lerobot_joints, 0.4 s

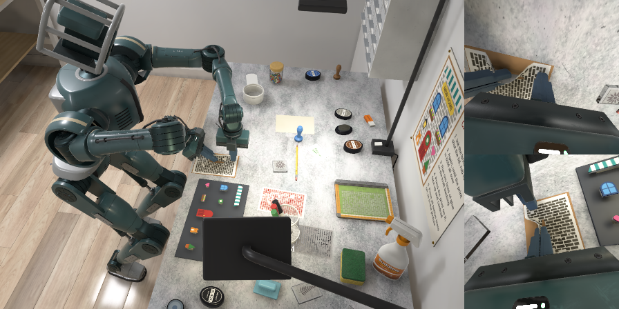R joints 108 4 -124 125 44 -78 -46, 407 0 16, 71 6 -70, 4 -100 -5, 0. L joints 88 15 -92 85 -92 87 162, 476 13 19, 1 0 -100, 100 3 1, 0. Torso joints 262. Base. Camera 663 -948 1086, -13 67 -73, 98 18 -2
{"right_j1.pos": 108.1, "right_j2.pos": 4.4, "right_j3.pos": -124.1, "right_j4.pos": 125.4, "right_j5.pos": 44.2, "right_j6.pos": -77.7, "right_j7.pos": -45.8, "right_grip.pos": 0, "left_j1.pos": 87.7, "left_j2.pos": 14.7, "left_j3.pos": -92.3, "left_j4.pos": 84.7, "left_j5.pos": -92.2, "left_j6.pos": 86.5, "left_j7.pos": 161.8, "left_grip.pos": 0, "t1.pos": 261.7, "forward.pos": 0.0, "left.pos": 0.0, "turn_left.pos": 0.0}

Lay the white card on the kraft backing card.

{"right_j1.pos": 107.4, "right_j2.pos": 4.3, "right_j3.pos": -124.8, "right_j4.pos": 124.8, "right_j5.pos": 43.7, "right_j6.pos": -77.2, "right_j7.pos": -45.7, "right_grip.pos": 0, "left_j1.pos": 86.5, "left_j2.pos": 14.2, "left_j3.pos": -93.0, "left_j4.pos": 83.9, "left_j5.pos": -93.2, "left_j6.pos": 85.4, "left_j7.pos": 161.6, "left_grip.pos": 2, "t1.pos": 260.6, "forward.pos": 0.1, "left.pos": -0.1, "turn_left.pos": 0.0}
